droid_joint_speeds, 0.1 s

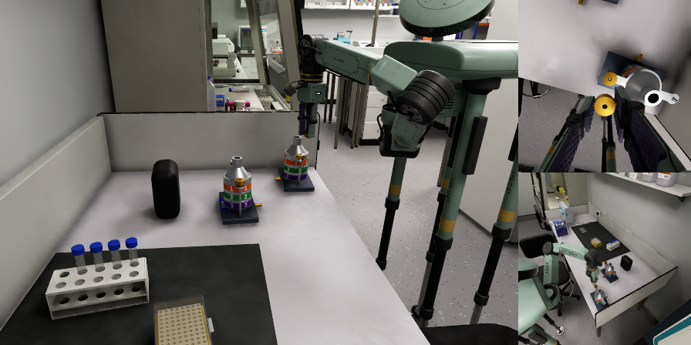R joints -65 119 54 122 46 101 -78, 519 -54 1008, 0 0 -100, 13 -99 0, 25. Torso joints 553. Base. Camera 957 965 1312, -25 -89 -38, -97 26 1

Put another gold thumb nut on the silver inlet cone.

[0.78, 0.12, 0.16, -0.19, 0.01, -0.07, -1.71, 0.86, -0.005, 0.000, 0.000, 0.00]
